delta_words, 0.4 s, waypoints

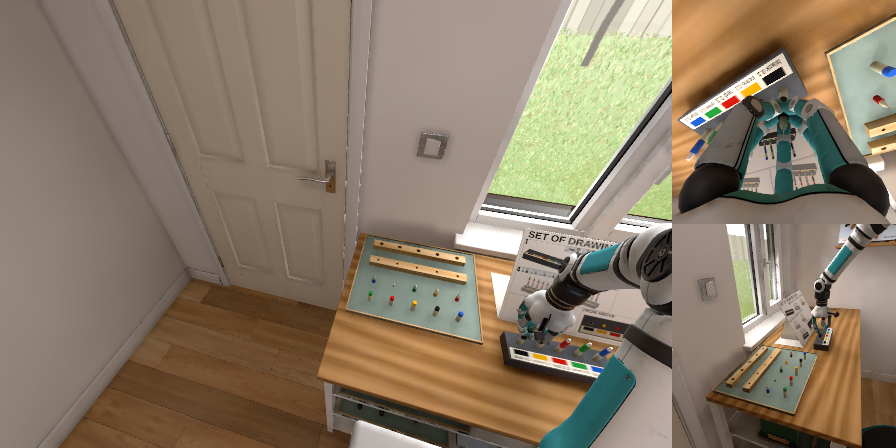R 521 734 371, 1 100 1, 14 -1 99, 8, tips 0 -12 147, 10 -3 147, 7 10 147, -7 10 147, -12 -4 146. Base. Camera 845, 0 68 73, 100 0 0

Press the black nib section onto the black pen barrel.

R tipaway 0 open 4t500497499i503499500m501502500r498502500l497499500 B500500500
